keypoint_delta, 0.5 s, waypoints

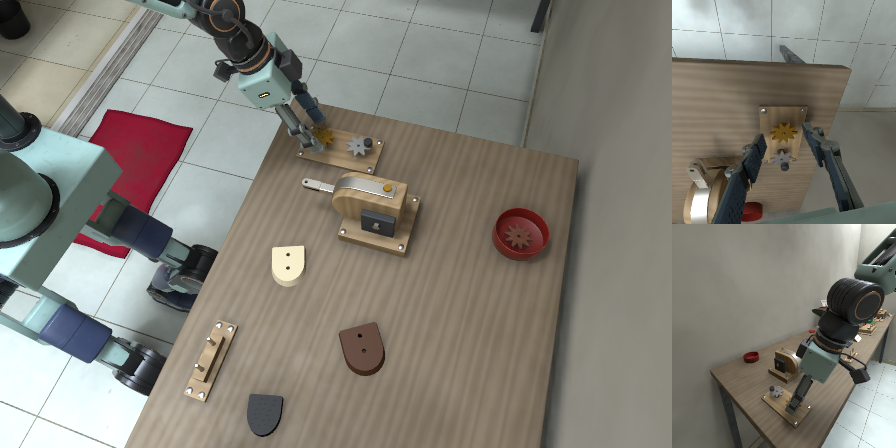R -82 692 566, 39 92 0, 2 0 100, 61. Base. Camera 746, -5 88 47, 100 6 0

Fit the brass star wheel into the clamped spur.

R507515499500500501499500501 B500500500
